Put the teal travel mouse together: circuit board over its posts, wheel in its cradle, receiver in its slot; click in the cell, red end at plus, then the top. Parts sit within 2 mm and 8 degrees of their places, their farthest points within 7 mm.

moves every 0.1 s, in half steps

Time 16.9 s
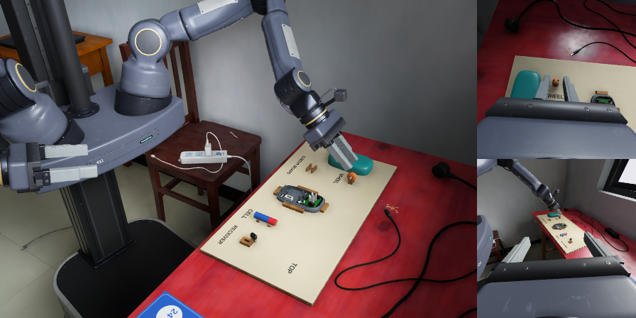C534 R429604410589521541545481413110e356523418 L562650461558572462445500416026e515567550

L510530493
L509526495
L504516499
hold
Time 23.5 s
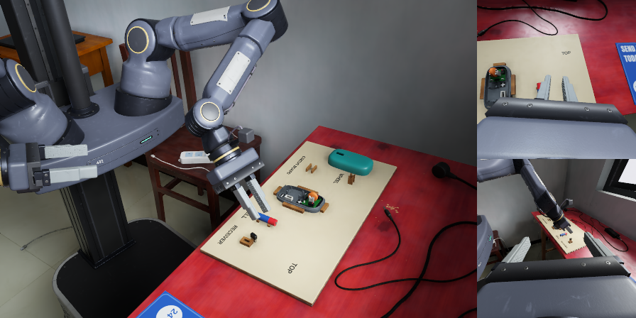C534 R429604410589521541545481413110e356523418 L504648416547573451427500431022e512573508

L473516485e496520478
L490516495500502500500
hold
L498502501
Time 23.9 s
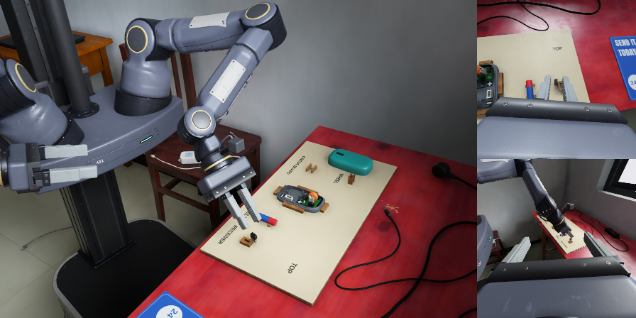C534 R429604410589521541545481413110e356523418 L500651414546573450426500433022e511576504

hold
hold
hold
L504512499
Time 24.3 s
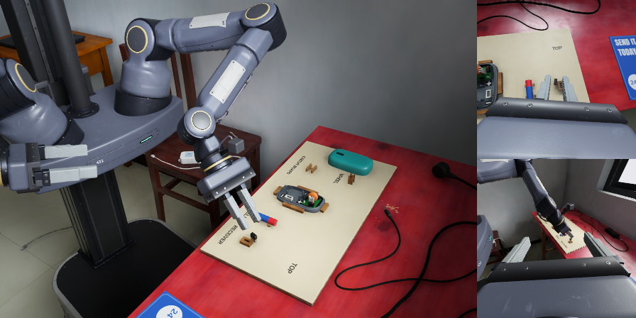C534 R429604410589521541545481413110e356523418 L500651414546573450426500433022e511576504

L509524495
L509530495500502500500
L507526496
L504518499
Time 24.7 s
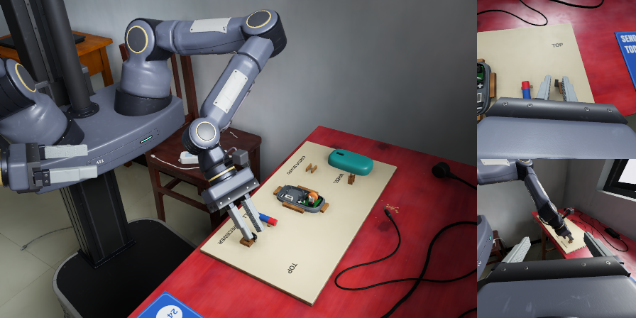C534 R429604410589521541545481413110e356523418 L502657412545573449425500434022e511580503

hold
hold
L498498501500500500478
hold
hold
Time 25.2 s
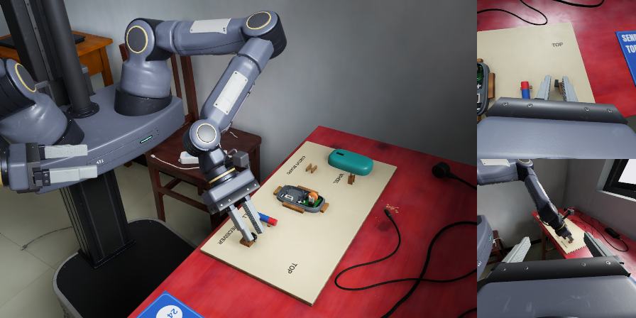C534 R429604410589521541545481413110e356523418 L502658412545573449425500434022e511581503

hold
hold
hold
L501496502
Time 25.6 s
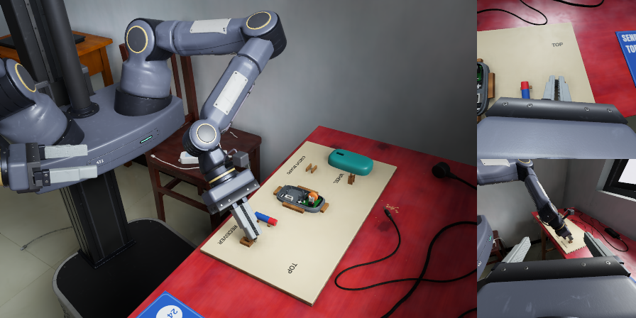C534 R429604410589521541545481413110e356523418 L502658412545573449425500434006e511581503

L501484502
L499472504
L503462510500498500500
L512462519500496500500
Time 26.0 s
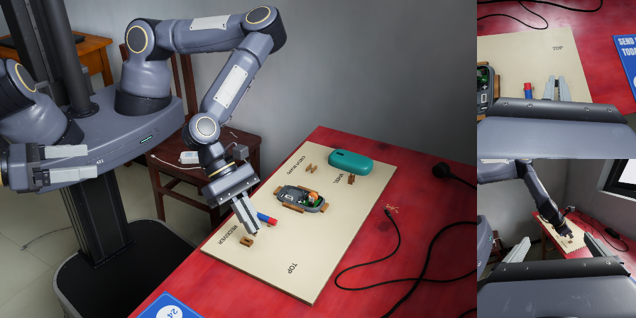C534 R429604410589521541545481413110e356523418 L502653413546573450426500433006e511577504

L526472540500490500500
L539488562500486500500
L550496579500484500500
L556498586500482500500e518488570
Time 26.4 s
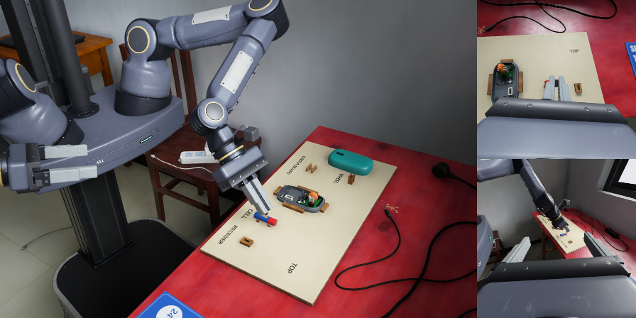C534 R429604410589521541545481413110e356523418 L510649424550573454432500427006e514573514

L556498588500480500500e517492572
L554500586500480500500
L546504574499484498500
L534512555500488500500
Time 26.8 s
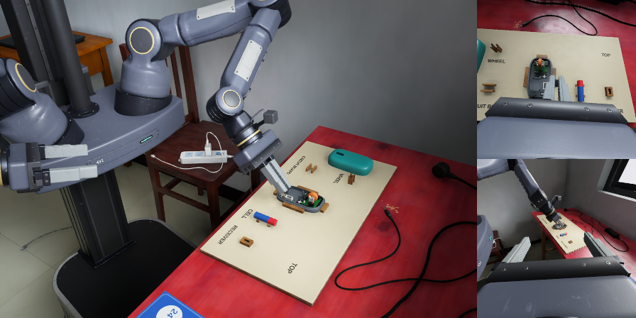C534 R429604410589521541545481413110e356523418 L521650441556573460442500419006e516571528

L520518532
L506520513500498500500
L501514504
L501508502
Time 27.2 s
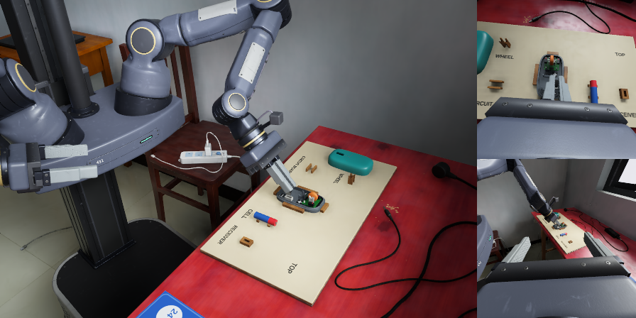C534 R429604410589521541545481413110e356523418 L524654445557573462444500417006e517572530

hold
hold
hold
L498500501
L498504499
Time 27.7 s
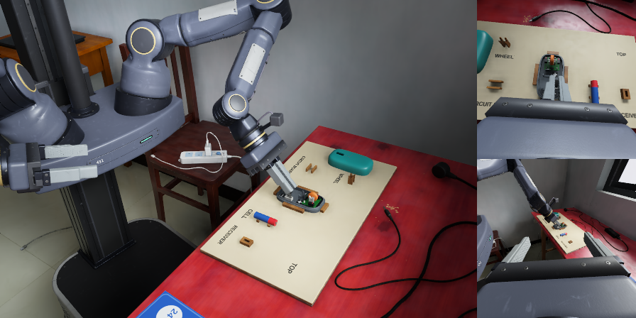C534 R429604410589521541545481413110e356523418 L524654445557573462444500417006e517573530

L498506499
L500508500
L500510500
L498510501
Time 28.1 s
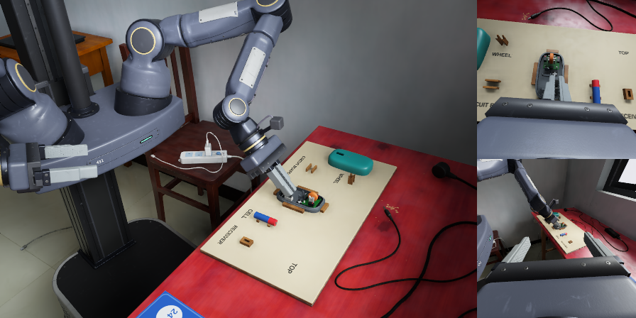C534 R429604410589521541545481413110e356523418 L524656445556573462444500417006e517574530

L498506501
hold
hold
L501500502500500500510
L501500502500500500506
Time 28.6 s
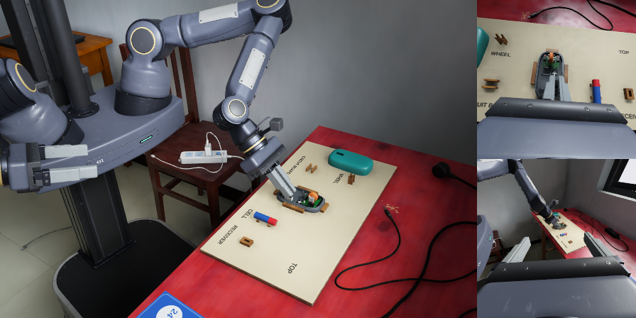C534 R429604410589521541545481413110e356523418 L524657445557573462444500417006e518575529

hold
hold
L499492502
L496480501
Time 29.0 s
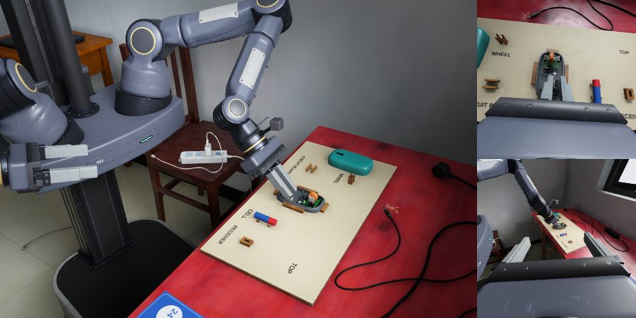C534 R429604410589521541545481413110e356523418 L524656445557573462444500417012e518575529

L490472495
L480468483
L465474466500500500516
L448486450
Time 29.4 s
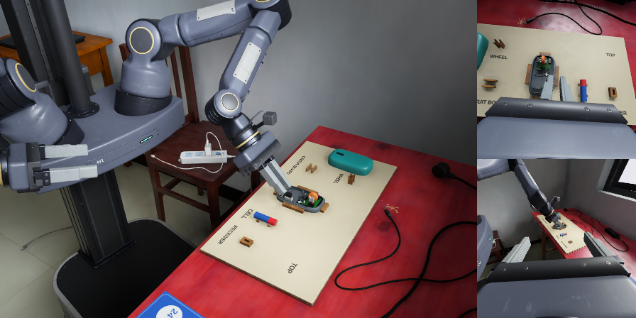C534 R429604410589521541545481413110e356523418 L518651440557573462444500417012e516571526

L440498444501498502500
L441500448e486520429
L452502457e488522443
L472508475
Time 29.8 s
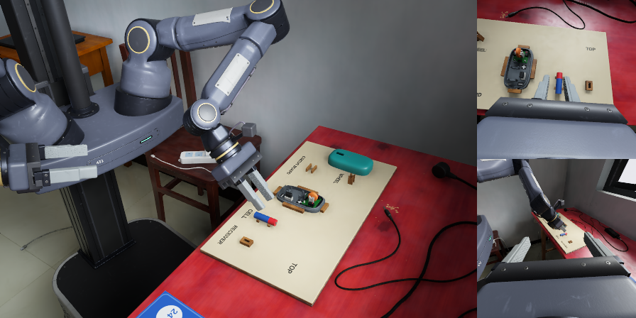C534 R429604410589521541545481413110e356523418 L508651430556574463445500416028e514575512

L487508489
hold
hold
hold
L504506501
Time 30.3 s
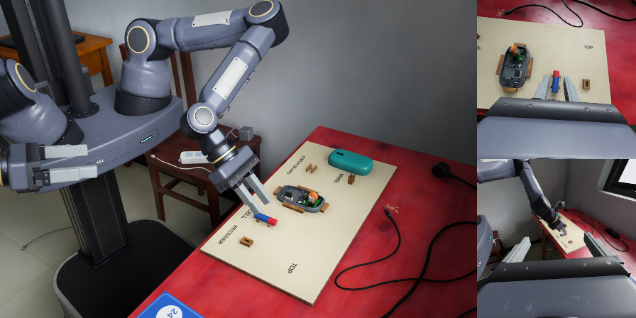C534 R429604410589521541545481413110e356523418 L507652429556574463445500417028e513576509

L506514498
L510522497
L509524495
L508524498
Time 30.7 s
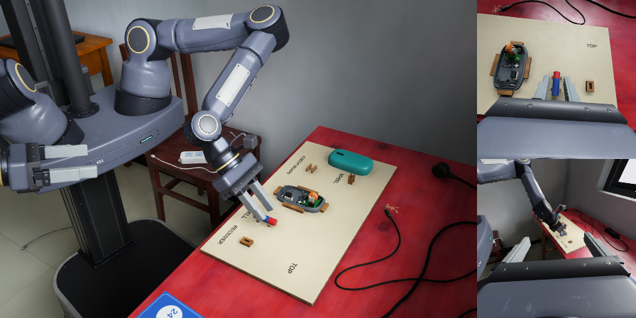C534 R429604410589521541545481413110e356523418 L509657428556574463445500417028e513579509

L504518499
L502508499
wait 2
L499498502500500500472
hold
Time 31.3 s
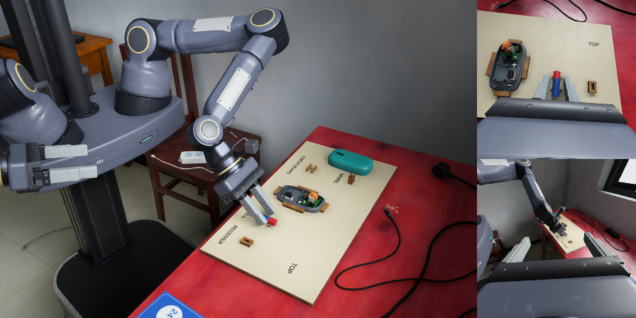C534 R429604410589521541545481413110e356523418 L509659427556574463445500417028e513581508

hold
hold
hold
hold
L501496502
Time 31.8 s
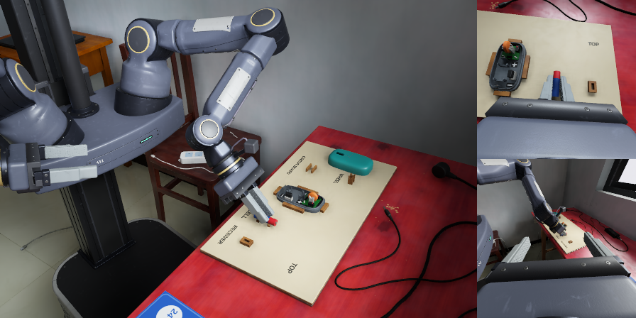C534 R429604410589521541545481413110e356523418 L509659427556574463445500417014e513581508

L501486502
L501472502
L504460507
L511456516
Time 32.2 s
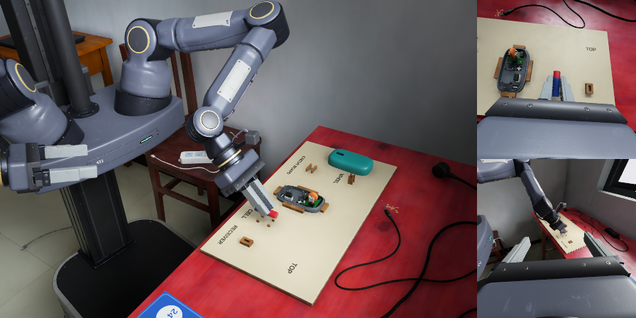C534 R429604410589521541545481413110e356523418 L510653428556574463445500417014e513577510

L526468534
L542484551
L555496568e517488580
L561500574
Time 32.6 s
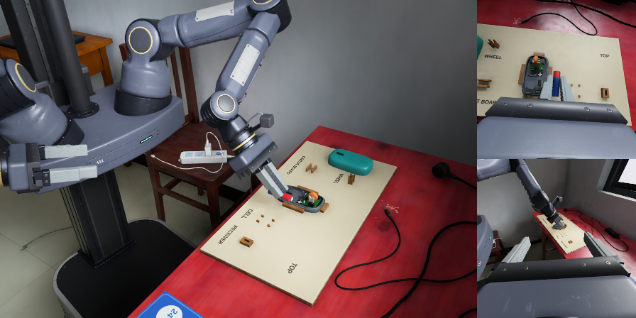C534 R429604410589521541545481413110e356523418 L519650439556574463445500417014e516572522

L555502569
L546506558
L529514535
L513518515
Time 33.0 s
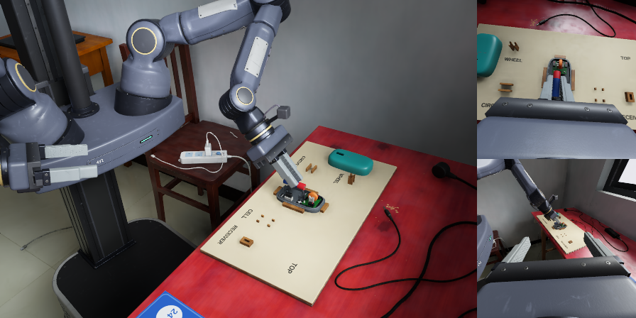C534 R429604410589521541545481413110e356523418 L528652449556574463445500417014e517570535

L502514506
hold
L498498501
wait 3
L500500500
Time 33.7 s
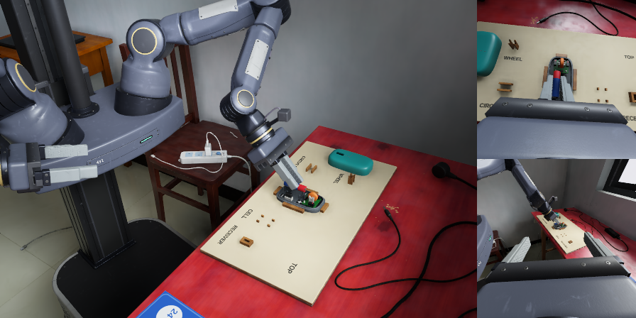C534 R429604410589521541545481413110e356523418 L528654449556574463445500416014e517571535

L500504500500498500500
L500508500
L498508501500498500500
L498510501
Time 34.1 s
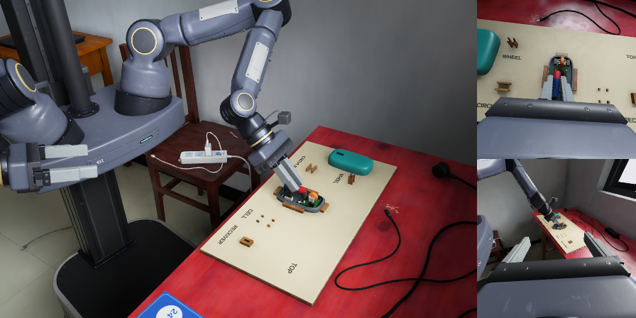C534 R429604410589521541545481413110e356523418 L528655449557574464446500416014e517573534

L498510501
L501512502
L499516502
L499518502
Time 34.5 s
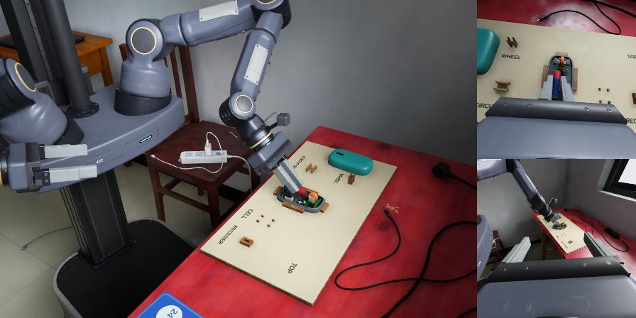C534 R429604410589521541545481413110e356523418 L528656449558573463446500416014e518574534

hold
hold
hold
L499514502
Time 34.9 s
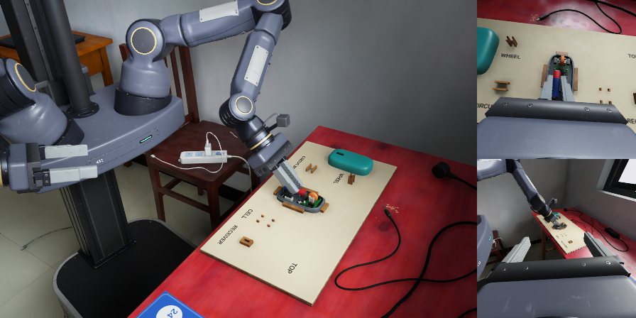C534 R429604410589521541545481413110e356523418 L528657449558573463446500416014e518574533

hold
L499516502
L499518502
L501522502
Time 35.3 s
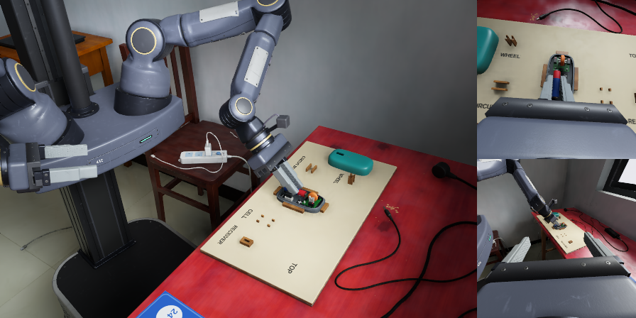C534 R429604410589521541545481413110e356523418 L528658449558573463446500416014e518575533

L501522502
L499520502
hold
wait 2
L499514502
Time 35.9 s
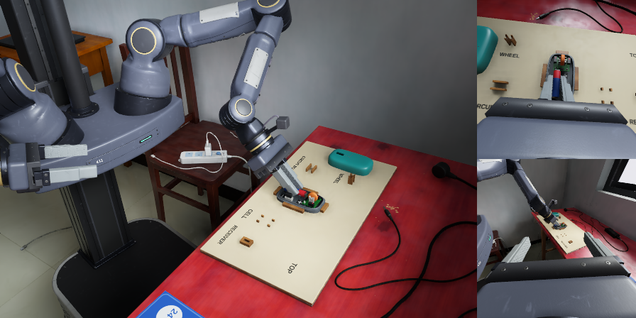C534 R429604410589521541545481413110e356523418 L528658449558573463446500416014e518576533

L499508502
L499504502
L499500502501500504510
L499500502501500502503
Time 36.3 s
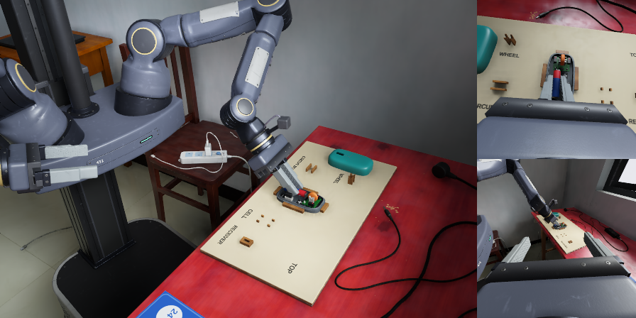C534 R429604410589521541545481413110e356523418 L528658449557574463446500416014e518575533

L499496502
L499486502
L501470502
L506458507502500501500
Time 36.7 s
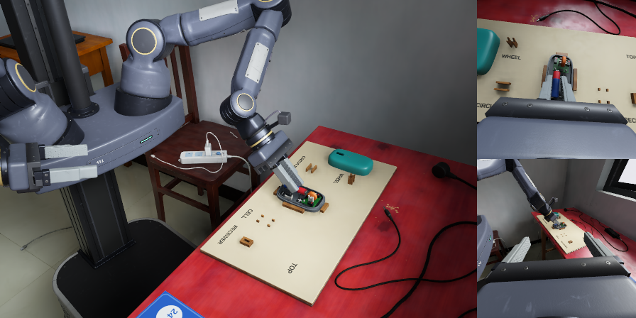C534 R429604410589521541545481413110e356523418 L528654449557574464446500416017e517573534

L512454511504500505540e489460520
L523468523508500512540e490464530
L539486535514502519540e489468534
L554496543517502524540e490470536
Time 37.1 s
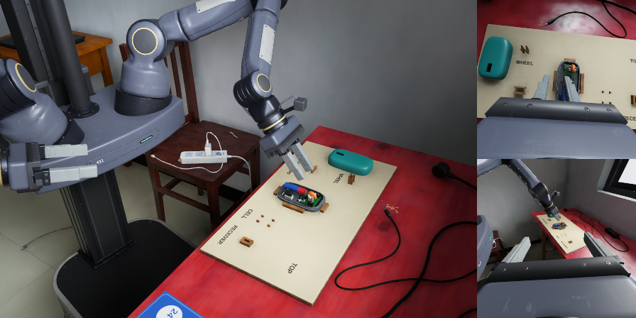C534 R429604410589521541545481413110e356523418 L534649454548582469445501416037e515564540

L560502551518502528540e491482534
L564502555519502530539e497496532
L564502557521504531500e504516522
L561502553521504531500
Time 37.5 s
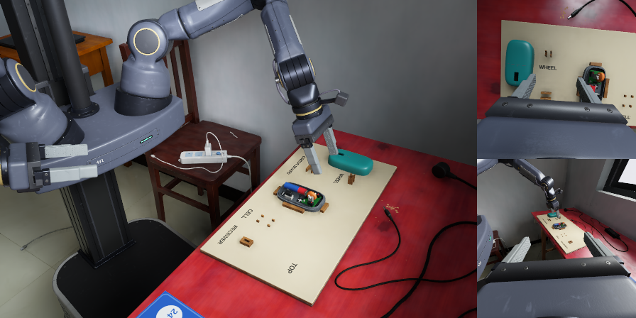C534 R429604410589521541545481413110e356523418 L548649465529594481444501417083e514563546

L561504553521504531500
L564500555521504531500
L559500554521504529500
L549504546517504524500
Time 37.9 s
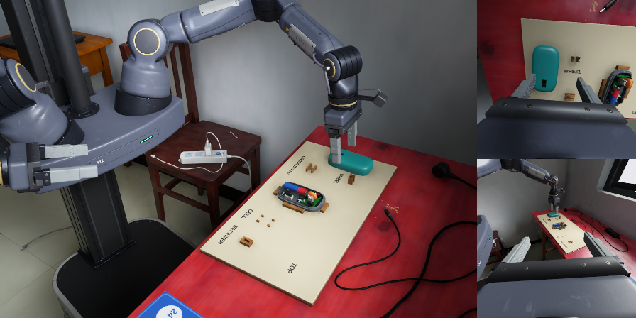C534 R429604410589521541545481413110e356523418 L561650476507600495442500419083e517570544

L537510535514502519500
L523518523509502510500
L509522510
L501514504502500499500
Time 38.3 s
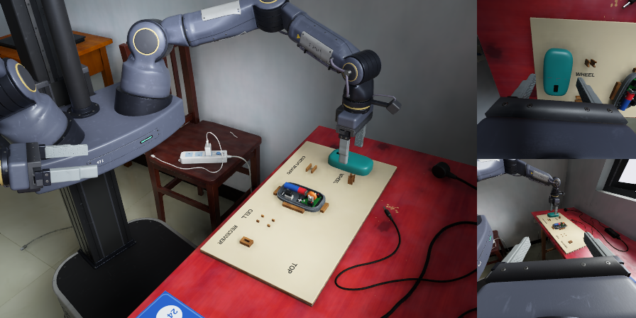C534 R429604410589521541545481413110e356523418 L565654480500600500440500420083e518576540

L499504502
hold
hold
L498484499
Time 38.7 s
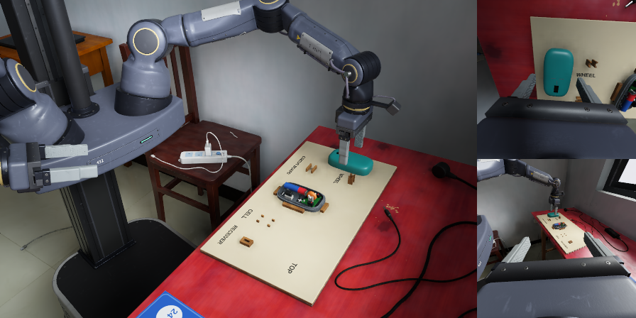C534 R429604410589521541545481413110e356523418 L565654480500600500441500419083e518576540

L492472494
L476470480
L456480463500498500500
L434490444
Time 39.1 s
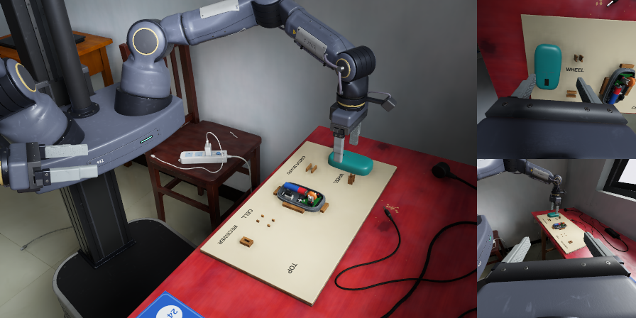C534 R429604410589521541545481413110e356523418 L559649474500600500441500419083e518573539

L421496433500498500500
L416500431500498500500
L415500429500496500500e497498459
L414500427
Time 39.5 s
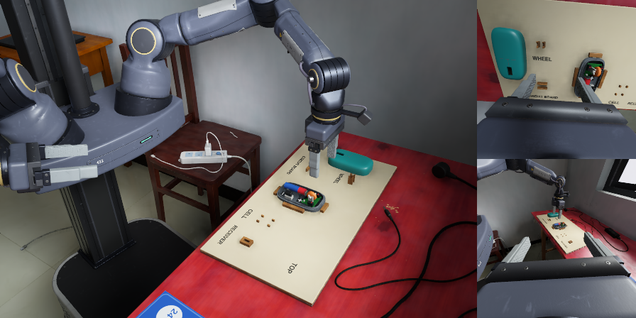C534 R429604410589521541545481413110e356523418 L542649459500600500443501418083e517570532

L415500429498498501500
L426504438498498501500
L443512452500498500500
L465530471
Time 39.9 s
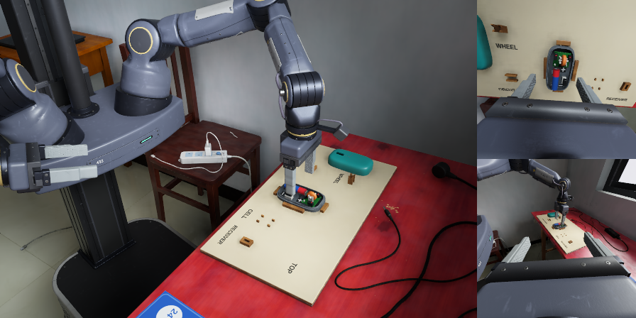C534 R429604410589521541545481413110e356523418 L528651447501600500444501417083e515570522

L484542488
L496542499
L498530501
L498516499
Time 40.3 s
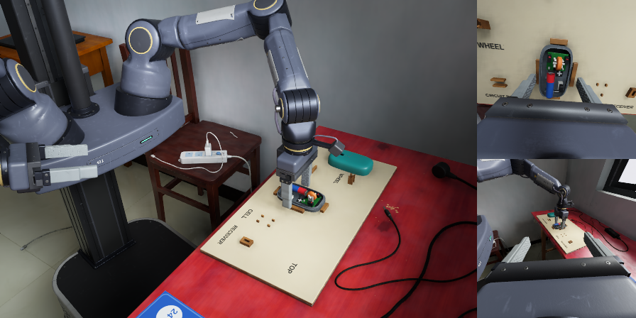C534 R429604410589521541545481413110e356523418 L527659446500600500444500417083e516575519

L497504497
L497498497
L495498497
L495498495
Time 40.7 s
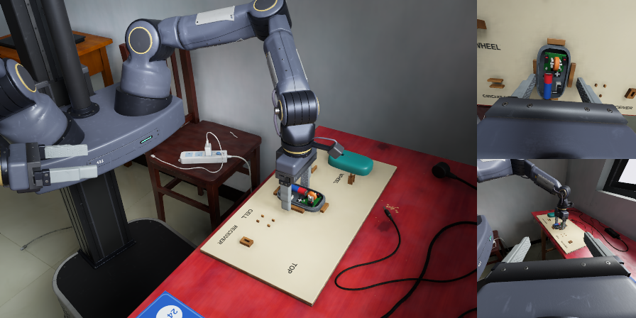C534 R429604410589521541545481413110e356523418 L526660445500600500444500417083e516575519

L495498495
L498492501
L502484506
L505470509
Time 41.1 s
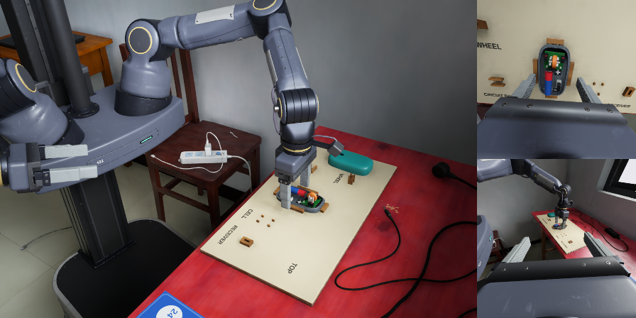C534 R429604410589521541545481413110e356523418 L526657445500600500444500417083e515574518

L507462509
L506464507
L504474505
L503484503
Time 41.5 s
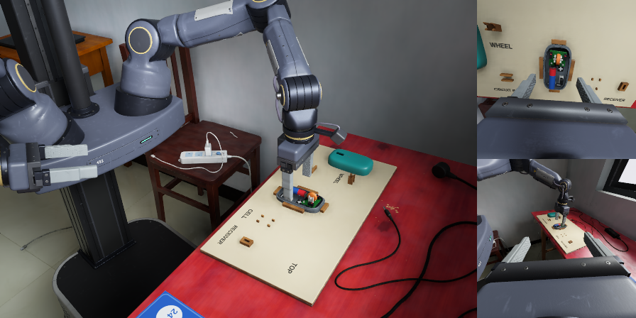C534 R429604410589521541545481413110e356523418 L527651446500600500444500417083e515571520

L501492502
hold
hold
hold
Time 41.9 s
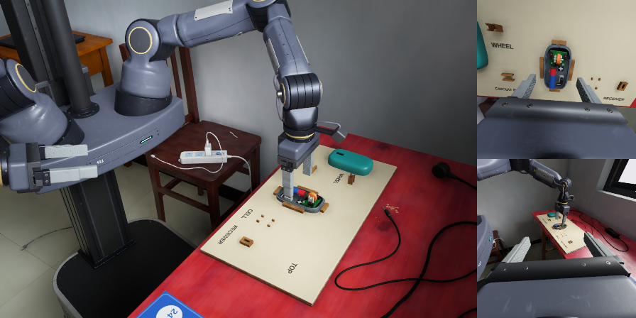C534 R429604410589521541545481413110e356523418 L527651446500600500444500417083e515570520

hold
hold
hold
hold
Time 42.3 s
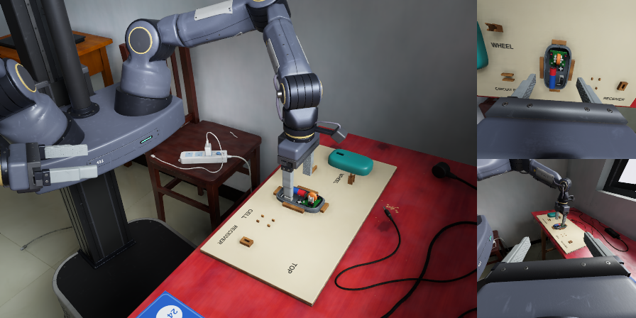C534 R429604410589521541545481413110e356523418 L527651446500600500444500417083e515570520

hold
hold
hold
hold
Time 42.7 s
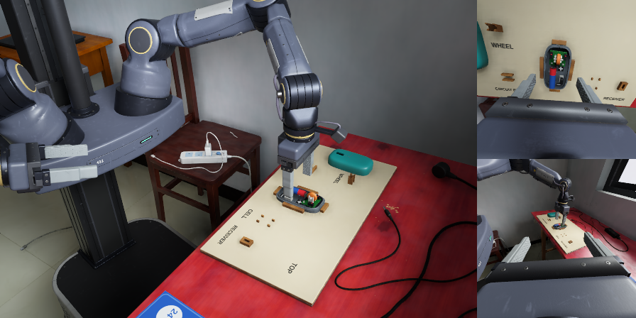C534 R429604410589521541545481413110e356523418 L527651446500600500444500417083e515570520

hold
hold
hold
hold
